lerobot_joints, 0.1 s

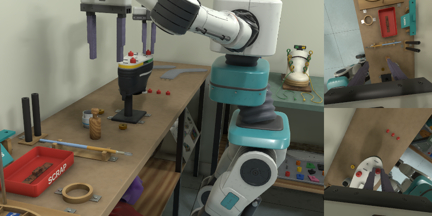R joints 143 15 -132 102 -39 65 123, 409 -78 237, 0 0 -100, -92 -40 0, 19. L joints 120 69 -93 104 108 -111 -52, 392 362 291, 0 0 -100, 100 -1 0, 70. Torso joints 346. Base. Camera -19 1282 485, 24 -91 -32, -96 -27 4
{"right_j1.pos": 143.2, "right_j2.pos": 14.5, "right_j3.pos": -131.9, "right_j4.pos": 102.5, "right_j5.pos": -39.5, "right_j6.pos": 65.5, "right_j7.pos": 122.6, "right_grip.pos": 15, "left_j1.pos": 120.5, "left_j2.pos": 68.5, "left_j3.pos": -93.3, "left_j4.pos": 104.5, "left_j5.pos": 107.8, "left_j6.pos": -111.1, "left_j7.pos": -51.7, "left_grip.pos": 55, "t1.pos": 345.6, "forward.pos": 0.0, "left.pos": 0.0, "turn_left.pos": 0.0}

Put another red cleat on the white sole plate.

{"right_j1.pos": 144.4, "right_j2.pos": 13.5, "right_j3.pos": -133.7, "right_j4.pos": 102.3, "right_j5.pos": -37.6, "right_j6.pos": 64.5, "right_j7.pos": 138.4, "right_grip.pos": 23, "left_j1.pos": 120.4, "left_j2.pos": 68.4, "left_j3.pos": -93.3, "left_j4.pos": 104.4, "left_j5.pos": 107.9, "left_j6.pos": -111.1, "left_j7.pos": -51.6, "left_grip.pos": 55, "t1.pos": 345.4, "forward.pos": 0.0, "left.pos": 0.0, "turn_left.pos": 0.0}
